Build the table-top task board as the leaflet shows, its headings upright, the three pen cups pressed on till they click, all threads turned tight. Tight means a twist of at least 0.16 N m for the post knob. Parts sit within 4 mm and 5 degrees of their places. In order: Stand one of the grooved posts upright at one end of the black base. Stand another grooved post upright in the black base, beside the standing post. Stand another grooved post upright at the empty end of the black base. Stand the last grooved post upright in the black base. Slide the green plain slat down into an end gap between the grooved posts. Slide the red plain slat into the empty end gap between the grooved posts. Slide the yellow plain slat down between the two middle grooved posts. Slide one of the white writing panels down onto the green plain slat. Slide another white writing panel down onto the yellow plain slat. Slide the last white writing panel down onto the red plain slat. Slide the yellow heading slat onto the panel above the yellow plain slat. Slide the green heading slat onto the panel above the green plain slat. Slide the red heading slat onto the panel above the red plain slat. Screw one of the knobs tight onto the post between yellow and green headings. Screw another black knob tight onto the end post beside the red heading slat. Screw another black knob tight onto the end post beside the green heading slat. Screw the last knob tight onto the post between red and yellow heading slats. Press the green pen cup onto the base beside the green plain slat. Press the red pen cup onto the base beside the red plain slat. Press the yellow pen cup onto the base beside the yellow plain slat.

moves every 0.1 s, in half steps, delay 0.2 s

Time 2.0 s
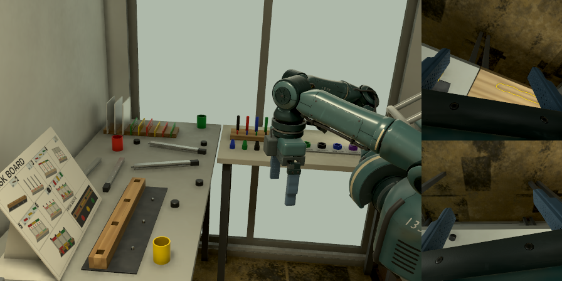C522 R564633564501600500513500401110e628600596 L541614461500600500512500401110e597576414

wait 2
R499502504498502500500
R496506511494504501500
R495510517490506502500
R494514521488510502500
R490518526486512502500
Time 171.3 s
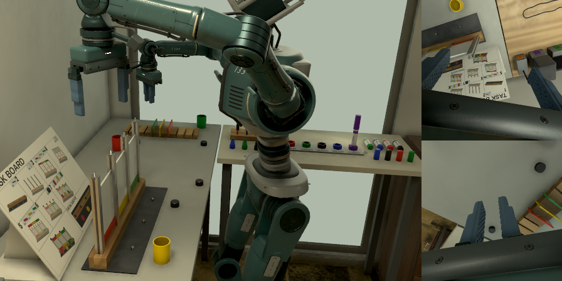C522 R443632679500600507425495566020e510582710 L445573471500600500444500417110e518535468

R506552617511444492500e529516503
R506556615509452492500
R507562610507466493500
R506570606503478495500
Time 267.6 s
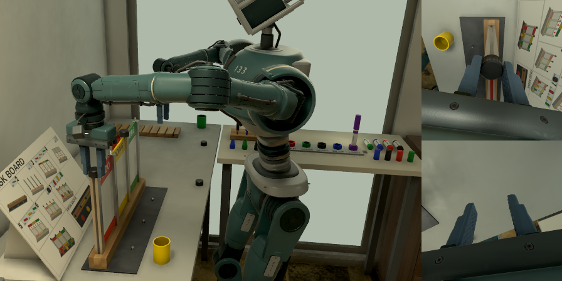C522 R458648666500600501534499594044e517586711 L432625496500600500409500542029e500559466

L502500500500616500500
L500500500500616498500e498506500
L500500500500616498500
L500500500498616500500
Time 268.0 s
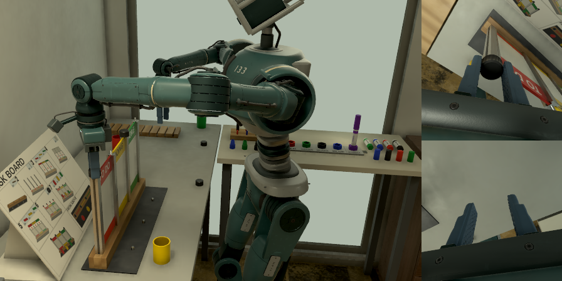C522 R458648666500600501534499594044e517586711 L432625496500600500475500597029e500562465

L502500498500616500500
L502500498500616500500e500504498
L500500500498616500500
L500500500498616500500
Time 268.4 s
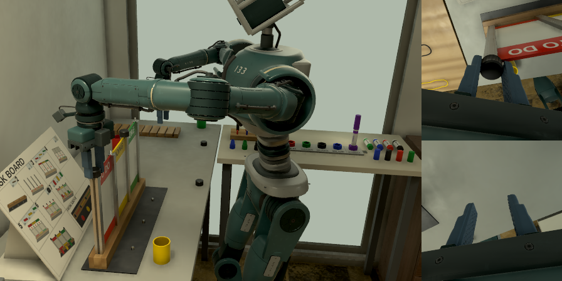C522 R458648666500600501534499594044e517586711 L432625496500600500559500581029e500564464

L500500500500616498500
L500500500500618498500
L500500500500618500500e498504500
L500500500500616500500
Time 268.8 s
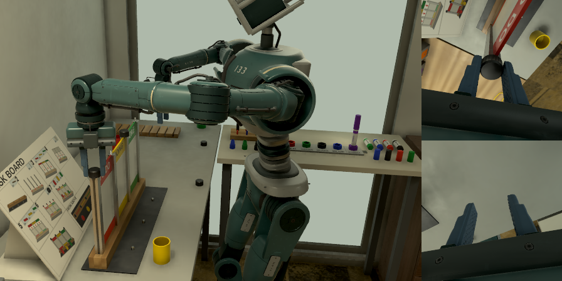C522 R458648666500600501534499594044e517586711 L432625496500600500600500506029e500565464

L500500500500616500500
L500500500500616498500
L500500500500616498500
L500500500500616500500e500500500
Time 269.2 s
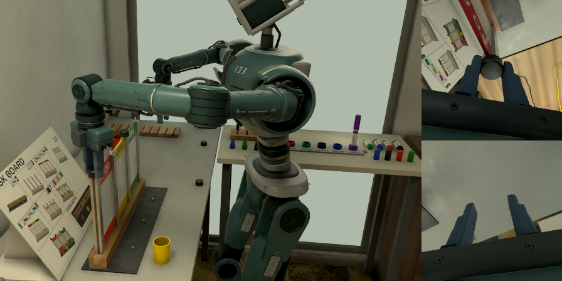C522 R458648666500600501534499594044e517586711 L432625496500600500567500426029e500567464

L500500498500608500500
L500500500498568500500
L500500500
hold
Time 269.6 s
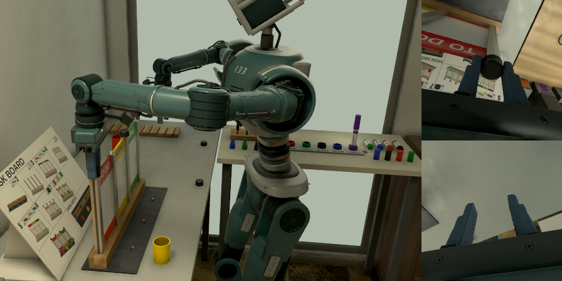C522 R458648666500600501534499594044e517586711 L432625496500600500487500401029e500568464

L500500498500500500500
hold
hold
L500500500498450500510
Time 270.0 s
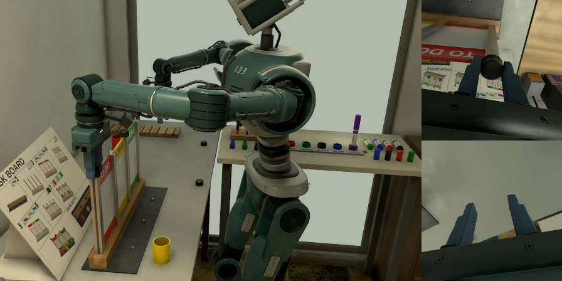C522 R458648666500600501534499594044e517586711 L432625496500600500478500403029e500568463

L500500500498402500507
L500500500500386500500
L500500500500386500500e500490502
L500500500500384500500
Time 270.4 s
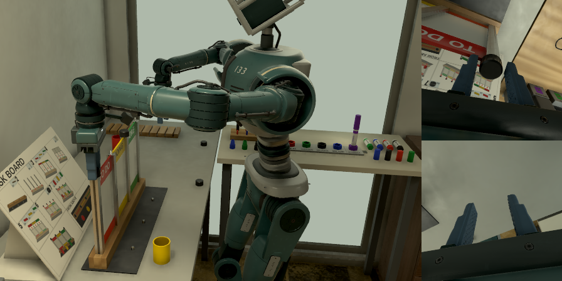C522 R458648666500600501534499594044e517586711 L432625496500600499514499401036e500568464

L500500502500384500500
L500500502500384502500
L500500500500384502500e502488502
L500500498500384500500
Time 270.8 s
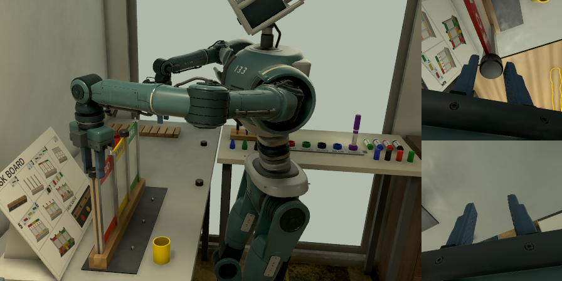C522 R458648666500600501534499594044e517586711 L432625496501600500585499448036e500567464

L500498500500384500500
L500500502500384500500
L500500500500384502500e500488502
L500500500500384502500
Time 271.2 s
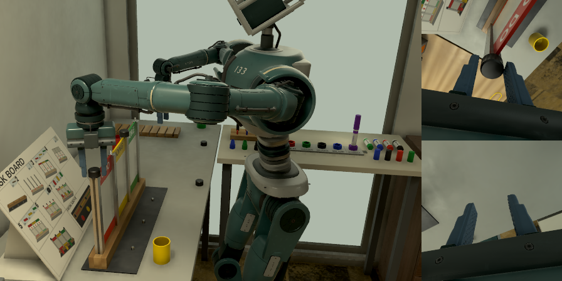C522 R458648666500600501534499594044e517586711 L432625496500600500594500533036e500565464

L500500500500384500500
L500500500500384500500
L500500500500384500500e501486504
L500500500500384500500
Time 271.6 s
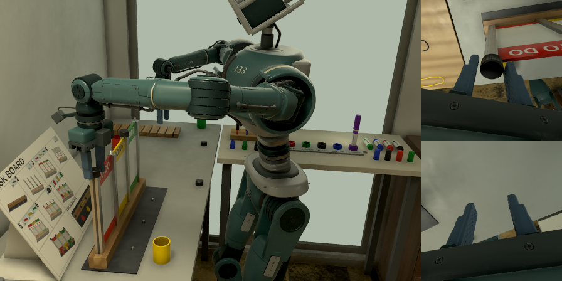C522 R458648666500600501534499594044e517586711 L432625496500600500534500594036e500563465

L500500500500384500500
L500500500500384500500
L500500500500384500500
L500500500498384500500e503484506
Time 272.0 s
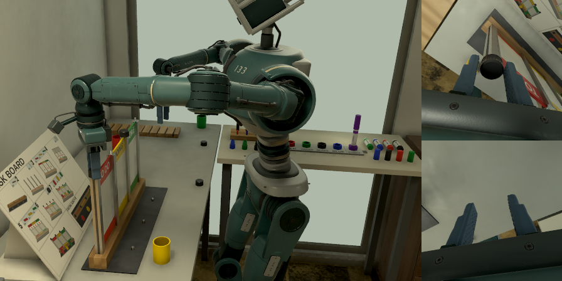C522 R458648666500600501534499594044e517586711 L432625496501600500448500586036e500560466

L500500500498384500500
L500498500500384502500
L500500500500384502500
L500500500500384500500e499482508
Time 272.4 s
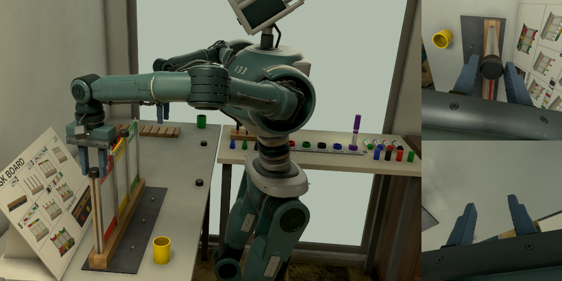C522 R458648666500600501534499594044e517586711 L432625496500600499401500514036e500558467

L500500500500400500489
L500500500500482500500
L500500500500570500500
L500500500500610500500
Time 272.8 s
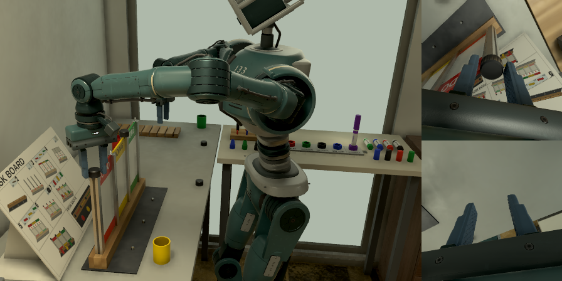C522 R458648666500600501534499594044e517586711 L432625495500600499423500436035e500555468

L500500500500616498500
L500500500500616498500
L500500500500616498500e500508498
L502500500500616498500
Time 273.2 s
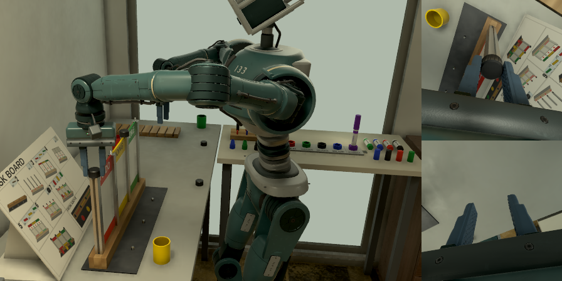C522 R458648666500600501534499594044e517586711 L432625496500600499400500499029e500558467

L502500500500616498500
L500500500500616498500
L500500500500616498500
L502500500500616500500e500506498
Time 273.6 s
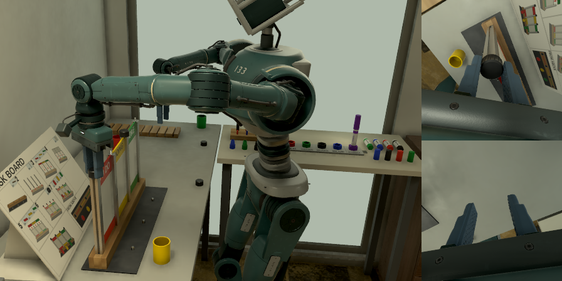C522 R458648666500600501534499594044e517586711 L432625496500600500436500577029e500560466

L502500500500616500500
L500500500500616500500
L500500498500618498500
L500500498500616498500e498504500
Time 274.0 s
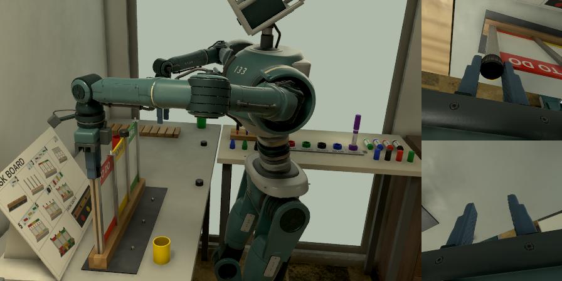C522 R458648666500600501534499594044e517586711 L432625496500600500518500598029e500562465

L500500500500616500500
L500500500500618500500
L500500500500616500500
L500500500500616500500
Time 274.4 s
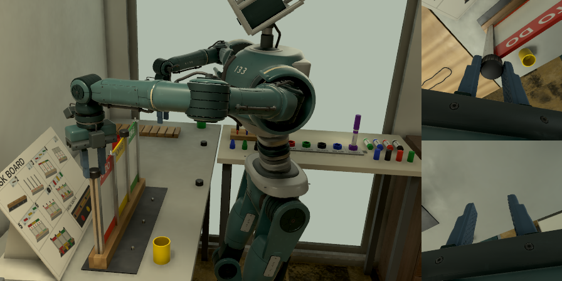C522 R458648666500600501534499594044e517586711 L432625496500600500588500548029e500564464

L500500500500618500500e498502500
L500500500500616500500
L500500500498616500500
L500500500498616498500
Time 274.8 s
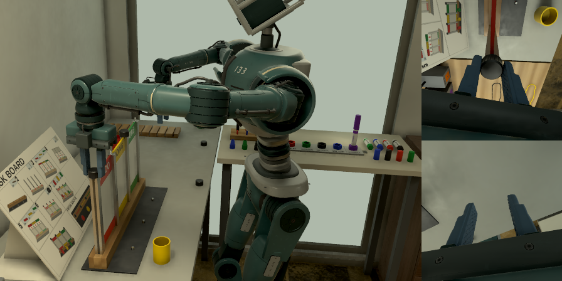C522 R458648666500600501534499594044e517586711 L432625496500600500592500462029e500566464

L500500500500616498500
L502500500500618498500e500502500
L502500498500608500500
L500500500500566500500
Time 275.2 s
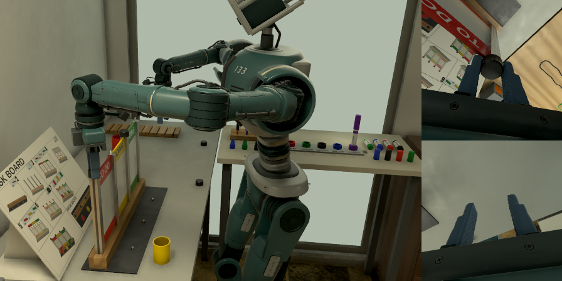C522 R458648666500600501534499594044e517586711 L432625496500600500529500404029e500568464

L500500500498524500500
hold
hold
L500500498500454500510
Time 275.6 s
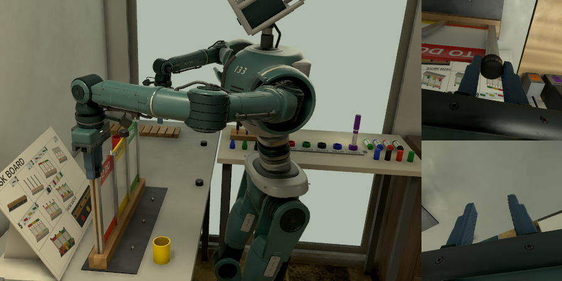C522 R458648666500600501534499594044e517586711 L432625496500600500477500403029e500569463

L500500498500408500507
L500500500500394500500e500490502
L500500502500394500500
L500500502500394500500
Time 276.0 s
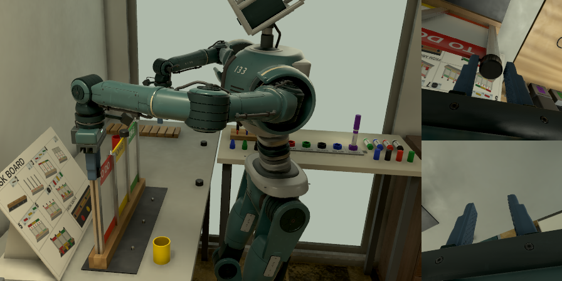C522 R458648666500600501534499594044e517586711 L432625495500600500511500401036e500569463

L500500500500392500500
L500500500500392500500
L500500500500394500500e502488502
L500500500500394500500
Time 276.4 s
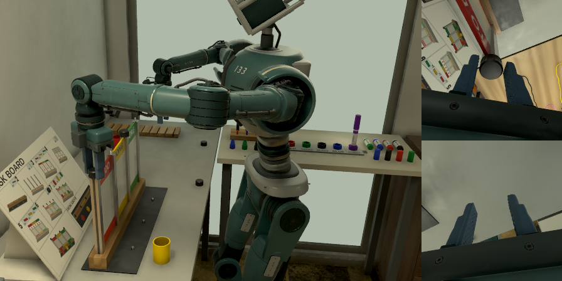C522 R458648666500600501534499594044e517586711 L432625496500600500580500440036e500567464

L498498500500392500500
L500500500500392500500
L500500500498394500500
L500500500500394500500e502490502
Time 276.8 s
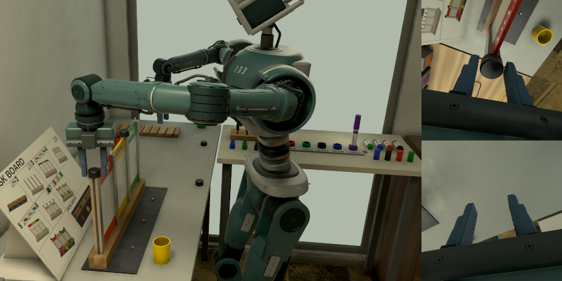C522 R458648666500600501534499594044e517586711 L432625496500600500598500517036e500565464

L500500500500392502500
L500500500500392502500
L500500500500394500500e501488504
L500500500500392500500
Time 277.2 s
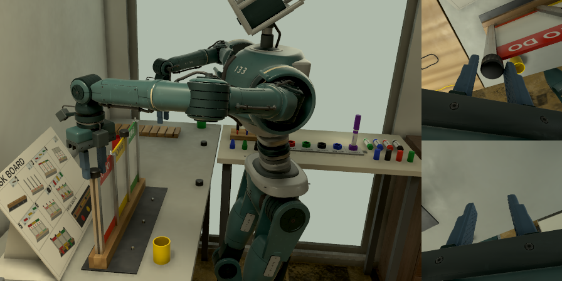C522 R458648666500600501534499594044e517586711 L432625496500600500555500584036e500564465

L500500500500392500500
L500500500500394500500
L500500500500394500500
L500500500500394500500e501482506
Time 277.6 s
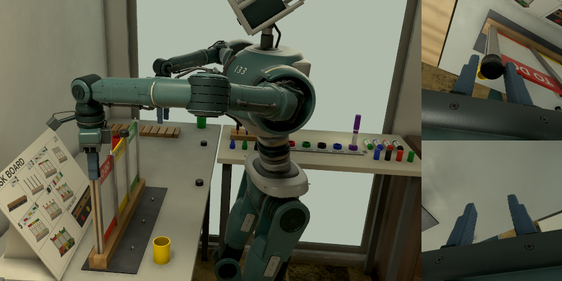C522 R458648666500600501534499594044e517586711 L432625496500600500476500597036e500562465

L500500500500408500489
L500500502500484500500
L500500500500564500500
L500500498500600500500
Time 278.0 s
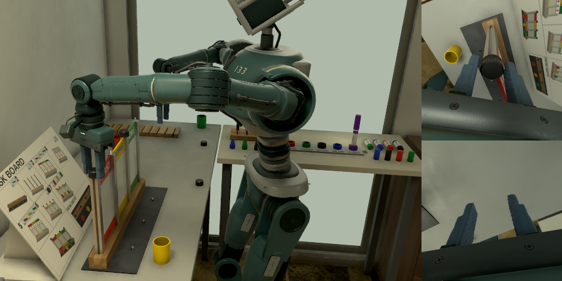C522 R458648666500600501534499594044e517586711 L432625496500600500415500553033e500559466

L500500500500606500500
L500500500500608500500
L500500500500608500500
L500500500500606500500e502504498
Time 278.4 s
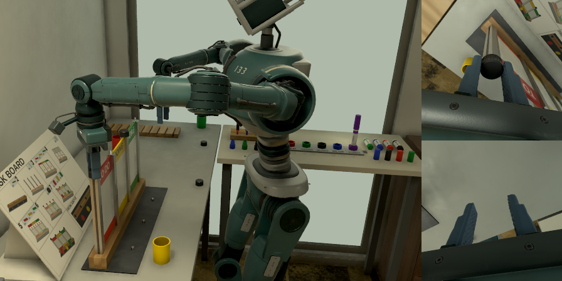C522 R458648666500600501534499594044e517586711 L432625496500600500462500593028e500561465

L500500500500608500500
L500500500500608500500
L500500498500606500500
L500500498500606500500
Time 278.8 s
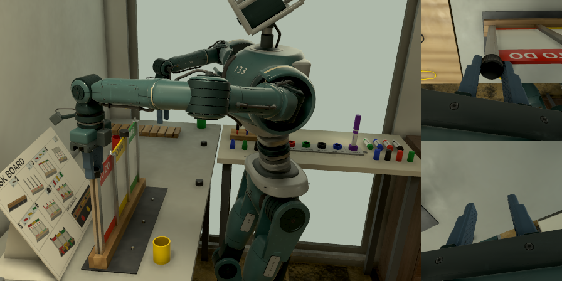C522 R458648666500600501534499594044e517586711 L432625496500600500542500591028e500563465

L500500500498608500500e500502500
L500500500498608500500
L500500500498606500500
L500500498500606500500
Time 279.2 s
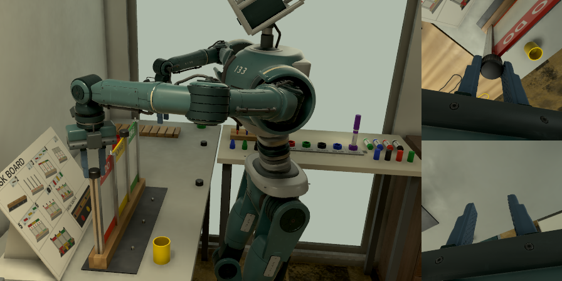C522 R458648666500600501534499594044e517586711 L432625496500600500595500531028e500565464

L500500500500608500500
L500500500500608500500e498500500
L500500500500472500500
hold
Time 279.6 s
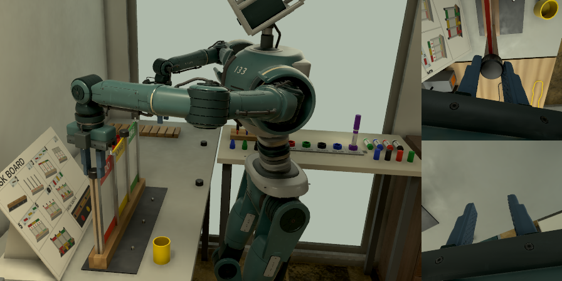C522 R458648666500600501534499594044e517586711 L432625496500600500588500453029e500567464

hold
hold
hold
L500500500500514500492
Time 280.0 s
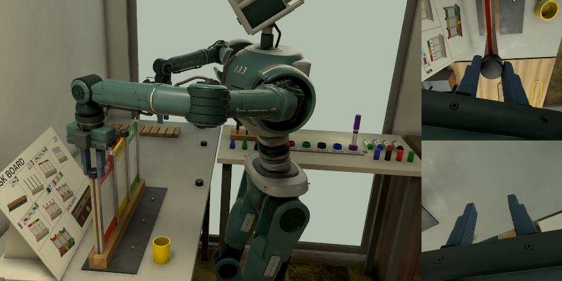C522 R458648666500600501534499594044e517586711 L432625496500600500593500463028e500566464

L500500500500526500500
L500500500500520500504
hold
hold
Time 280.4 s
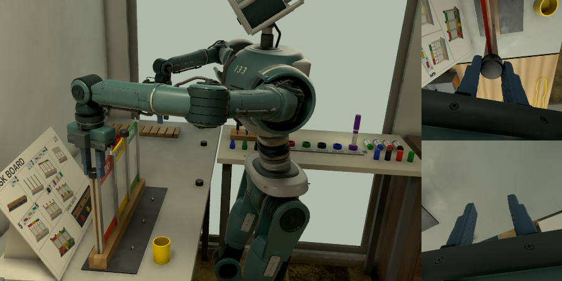C522 R458648666500600501534499594044e517586711 L432625496500600500589500455028e500566464

hold
hold
L500500500500502500516
hold
hold
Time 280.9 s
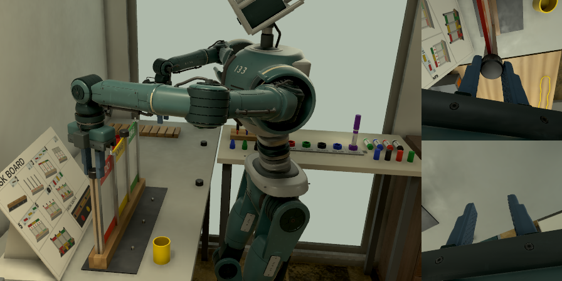C522 R458648666500600501534499594044e517586711 L432625496500600500588500452028e500567464

hold
hold
hold
L502478500
L506458501
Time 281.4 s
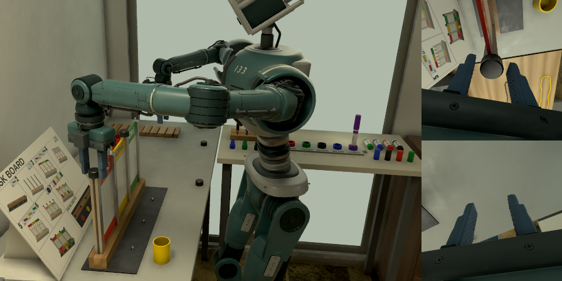C522 R458648666500600501534499594044e517586711 L432625496500600500588500452044e500567464

L532454507
L561462514
L590474517
L611486521
